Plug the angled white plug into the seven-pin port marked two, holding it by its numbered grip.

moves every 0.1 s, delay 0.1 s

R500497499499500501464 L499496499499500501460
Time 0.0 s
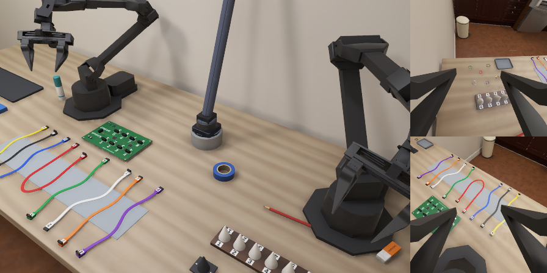C536 R378616489496571430400493499066 L552617343444571458437496578066

R506500494500497502500 L494497503498504500460
R517505486501492505500 L487498508496510500460
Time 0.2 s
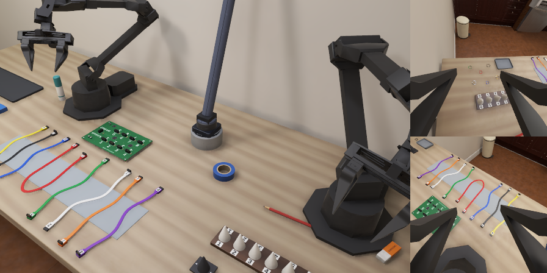C536 R378616489496571430400493499055 L552617343443571458438496578055

R530509476502483510500 L478501514495516499465
R540510469503473516500 L473503518494521499500
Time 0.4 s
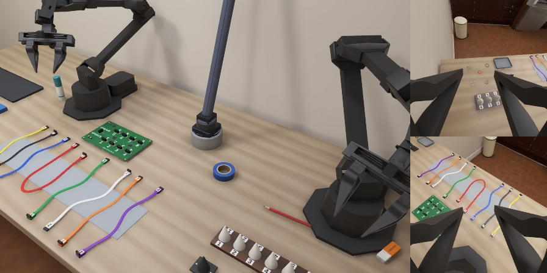C536 R382618486498572431401490493037 L549617345441571461444499583037

R545510465504466520500 L470505520493523498500
R546513463505459526500 L467506521492527498500
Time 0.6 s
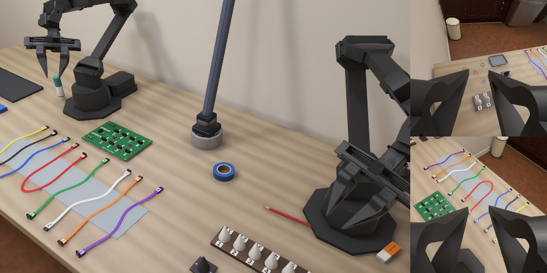C536 R390620481503574433405482475030 L545618348437571467455502589021

R546515462505453530500 L463508523492530498500
R544514462505448533500 L460508524491534498500
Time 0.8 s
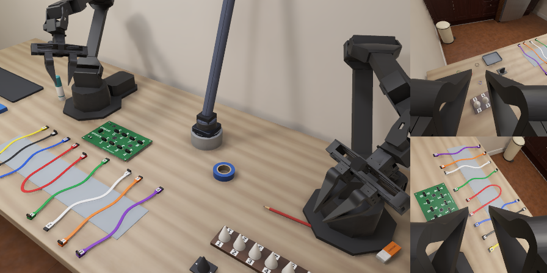C536 R397624475508578438418470451030 L540620352434570474471507595020

R541514463505445534500 L459505524490535499500
R538513466504445532500 L458504525489536500500
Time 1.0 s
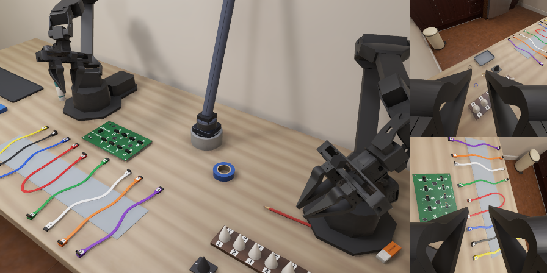C536 R404627470511582444445459428030 L533621356431571484491513599020

R536512470504444531500 L457504526489535501500
R533511473504443529500 L456505526489535502500
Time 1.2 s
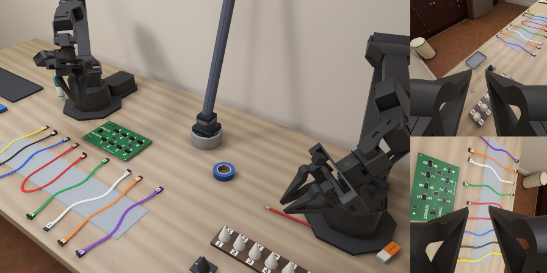C536 R410630465513586451479454414030 L527623360429570495511519598020

R531510475503443528500 L455505526490535503500
R529510476503442527500 L455506526490536504500
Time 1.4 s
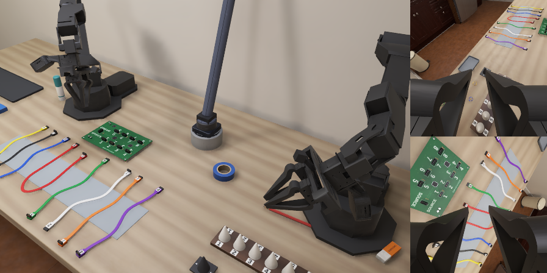C536 R415633462513590458516456412030 L520625365429570505531524592020

R528510477502442525500 L454505526491536505500
R527510478501442524500 L454505526491536507500
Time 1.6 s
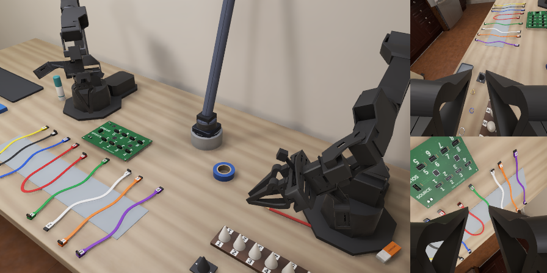C536 R419636458512593464551463422030 L514627369430570517549529582020

R526510479501441523500 L454505527492535508500
R525510481501441523500 L454506527492535508500
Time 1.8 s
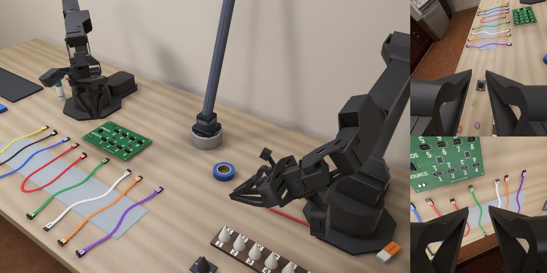C536 R423638456511595470578473444030 L507629373432568527563535569020

R524509482501440522500 L454507528493534509500
R523509483500440521500 L455507528493535510500
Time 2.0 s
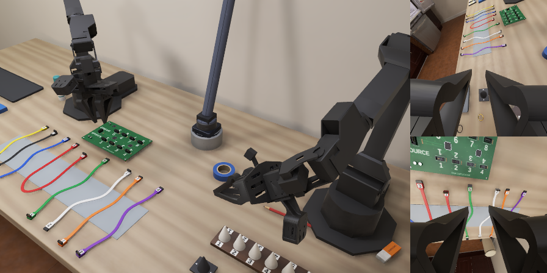C536 R426641453508596474596485475030 L500631378436567537574540553020

R522509483500440521500 L455507527494535511500
R521509484500440520500 L456506527495534511500
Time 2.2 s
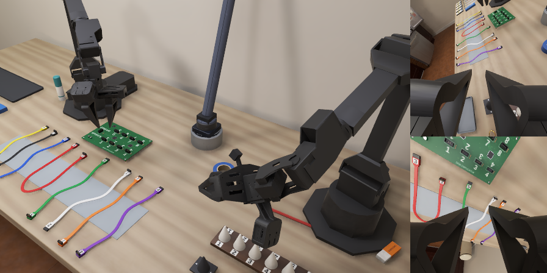C536 R430643451505597478600497509030 L493633382441566547581546536020

R520510485501440520500 L456506527495534512500
R519510487501439519500 L456506528496534513500
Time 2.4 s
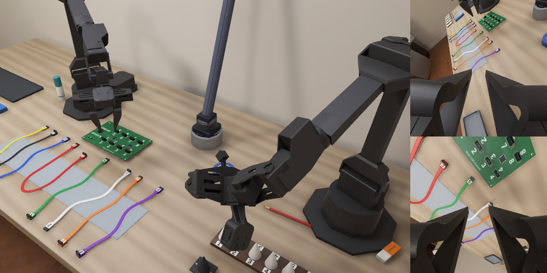C536 R433646449501598480590508543030 L487635386448564556584552519020

R518511487501439519500 L455506528496534513500
R518510487501439518500 L456507527497533514500
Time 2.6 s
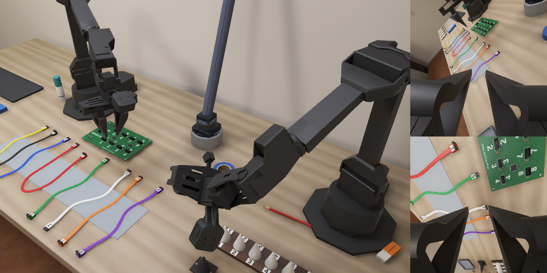C536 R435648448497598481568516572030 L480637390455563564582558501020

R519510486501439518500 L457507526497533514500
R518510487501439518500 L458507525498534515500
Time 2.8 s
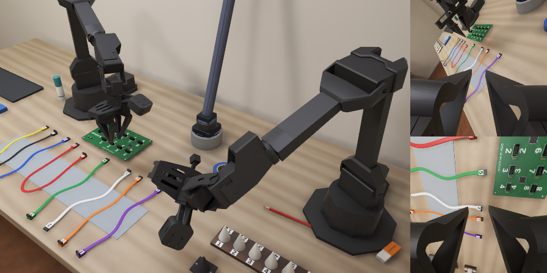C536 R437650447494598481545519587030 L475638394461561569578562489020

R517512488501439518500 L458507525499533515500
R515514490502439518500 L458507525500533515500
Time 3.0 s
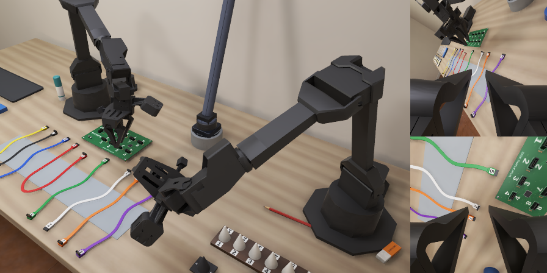C536 R440654445490598480500520598030 L467641398473559576567568471020

R512517492502439518500 L459507525501532515500
R510517493502444517500 L462506524502530515500
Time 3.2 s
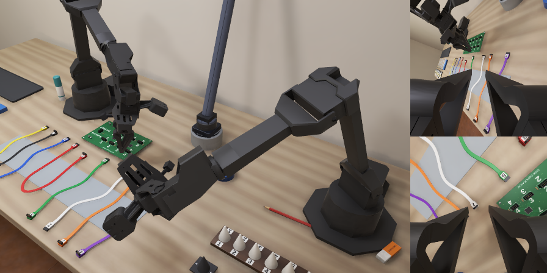C536 R441657444487597479464515592030 L460643402482557580556573461020

R509516494502451515500 L466505522502526514500
R507517496501464511500 L472502518502520512500
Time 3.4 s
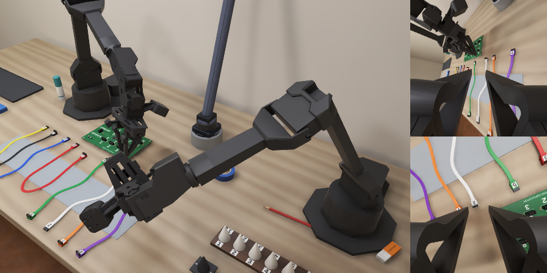C536 R443660443485596476437509577030 L455645406491555583544577454020

R506517497501478506500 L478499513502515509500
R505514498500489503500 L485496509502510507500
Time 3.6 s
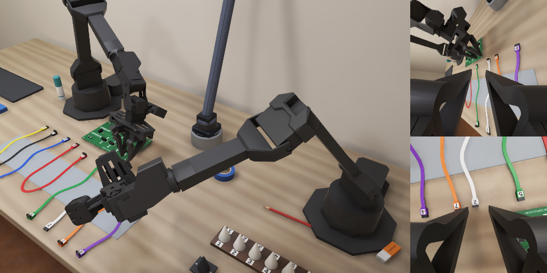C536 R444663443484595474425505566030 L451647408496554584536579451020

R503509499499496501500 L490494505
R503504499 L494492503501503505500
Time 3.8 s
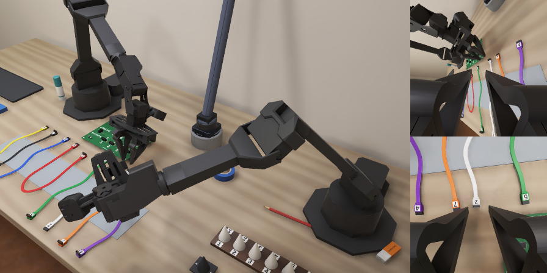C536 R444665442484595474423504564030 L450647409499553585533580450020

R502501499
hold
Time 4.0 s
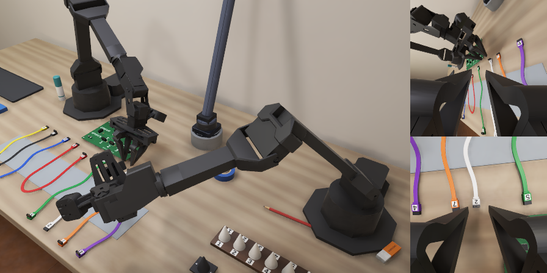C536 R444666442484595474423504564030 L449647409499553585531581450020

hold
hold
R503501499
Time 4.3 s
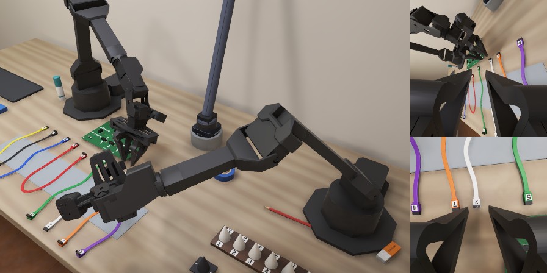C536 R444666442484595474423504564030 L449647409499553585531581450020

R504504499
R503508499498499500500
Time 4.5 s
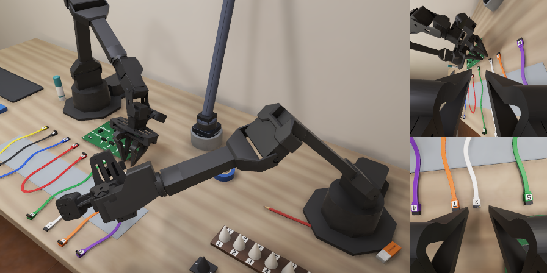C536 R444667442484595474423504564030 L449647409499553585531581450020

R502511498
R500512496
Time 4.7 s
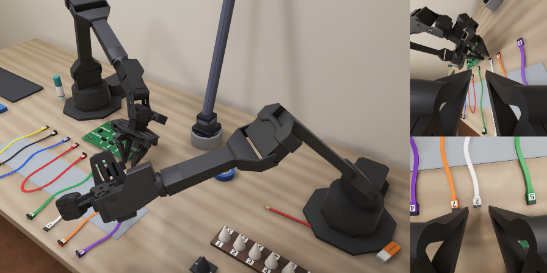C536 R445669442484595473423505564030 L449647409499553585531581450020

R499511495
R499508495
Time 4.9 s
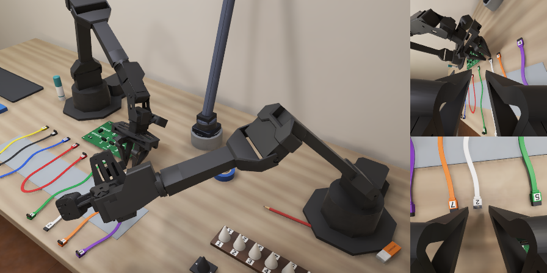C536 R445671442484595473422505563030 L449647409499553585531581450020

R498505495499500500500
R498503496
